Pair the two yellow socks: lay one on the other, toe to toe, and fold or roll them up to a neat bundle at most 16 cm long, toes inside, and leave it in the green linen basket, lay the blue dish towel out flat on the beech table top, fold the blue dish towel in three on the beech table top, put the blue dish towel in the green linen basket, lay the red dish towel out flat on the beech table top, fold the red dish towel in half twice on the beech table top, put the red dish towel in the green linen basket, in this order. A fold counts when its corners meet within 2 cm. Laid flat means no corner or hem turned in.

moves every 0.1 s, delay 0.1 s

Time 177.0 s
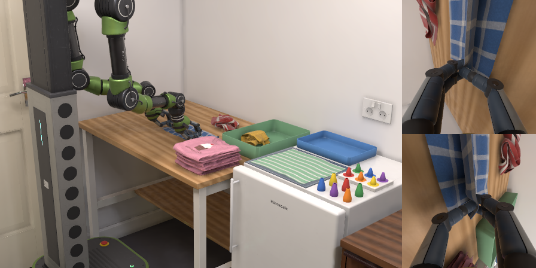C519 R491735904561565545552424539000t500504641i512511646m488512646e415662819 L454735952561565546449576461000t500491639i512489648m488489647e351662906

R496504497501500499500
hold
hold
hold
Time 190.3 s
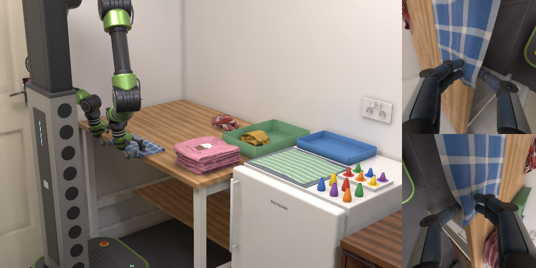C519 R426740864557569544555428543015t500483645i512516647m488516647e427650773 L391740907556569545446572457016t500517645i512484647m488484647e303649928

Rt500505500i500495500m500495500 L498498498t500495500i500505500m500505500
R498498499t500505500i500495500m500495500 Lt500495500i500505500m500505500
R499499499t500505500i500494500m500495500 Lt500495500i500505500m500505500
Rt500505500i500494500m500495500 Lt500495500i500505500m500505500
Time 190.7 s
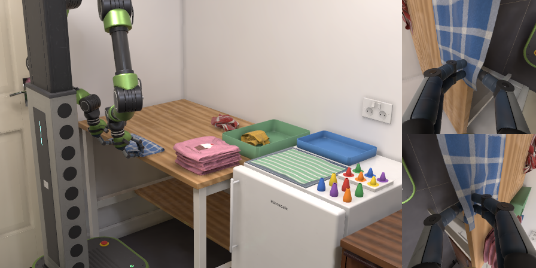C519 R425739864557569544555428543004t500489646i512511647m488511647e428650773 L391739906557569545446572457005t500511646i512489647m488489647e304648929

Rt500505500i500494500m500494500 Lt500494500i500506500m500506500
Rt500506499i500493499m500494499 Lt500493499i500506499m500506499
Rt500502499i500492499m500493499 Lt500497499i500507499m500507499
Ri500496498m500492498 Li500508499m500504499
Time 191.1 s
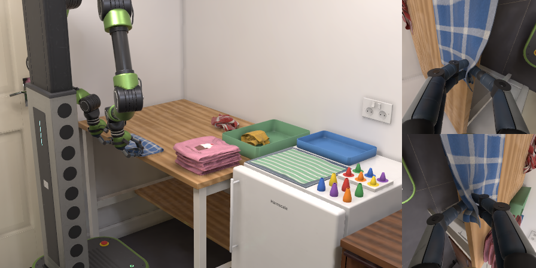C519 R425739864557569544555428543001t500490647i512509648m488509648e428650773 L390739906557569545446572457001t500510647i512492648m488491648e304648929

Rt500515493i500487494m500488495 L500500500t500494497i500504498m500504498
Rt500528485i500478488m500480489 Lt500482492i500512494m500513494
Rt500536476i500471483m500473483 Lt500470483i500521488m500522489
Lt500464476i500527484m500528484
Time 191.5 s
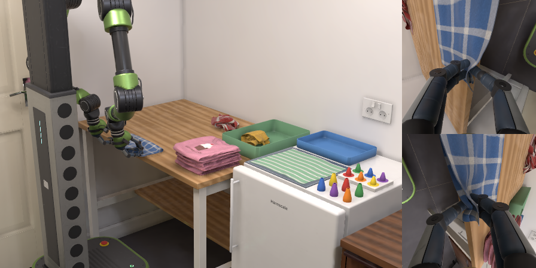C519 R425739864557569544555428543000t500491646i512507647m488507648e428650773 L390739906557569545446572457000t500509647i512493648m488492648e304648929

Ri500472484 Li500527484
Rt500533478
hold
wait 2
R507484511501501500500 L508483513500501500500
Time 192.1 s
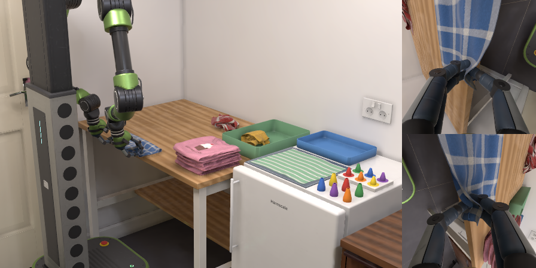C519 R425739864557569544555428543000t500492646i512507647m488507647e428650773 L390739906557569545446572457000t500507646i512494647m488493647e304648929

R513466523 L515466526
R518452533501502499500m500473485 L522452536501502499500
R519446536501502498500 L523447540501502499500t500468478
R520445536501503498500 L524445541501502498500
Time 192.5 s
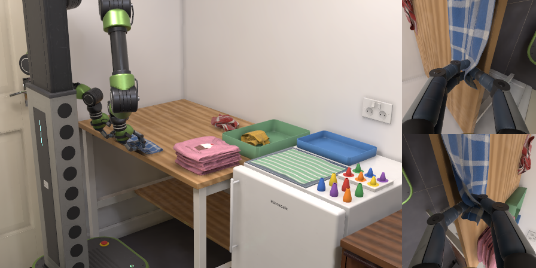C519 R429729871557569544555428541000t500493645i512506647m488507647e420651773 L395729914557569544445572458000t500507645i512494647m488494646e294646912

R521445537501503498500 L525445542501503498500
R521446538501504498500 L528447544502503498500
R520449540501505498500 L530449545502505499500
R518454540501508497500 L532453548502508499500
